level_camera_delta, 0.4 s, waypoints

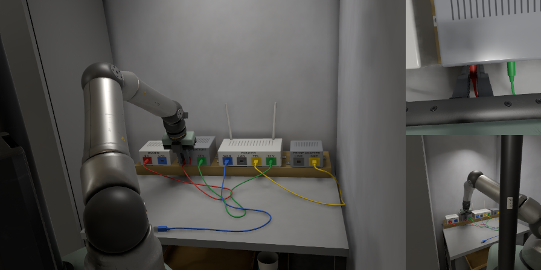R -122 549 1283, 8 94 33, 97 0 -23, 11. Base. Camera 621, -3 34 94, 100 10 0

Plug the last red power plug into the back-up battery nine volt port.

R500500501501500499514 B500500500
